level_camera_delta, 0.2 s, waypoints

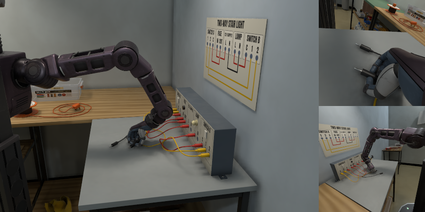R -104 509 977, -22 92 -31, -82 0 57, 4, tips 14 26 91, 16 49 92, 5 36 62, -8 34 56, -18 33 50. Base. Camera 1309, 0 32 95, 100 0 0

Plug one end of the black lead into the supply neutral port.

R500501501500500500496t501508495i501492494m500500498r500500498l500500499 B500500500
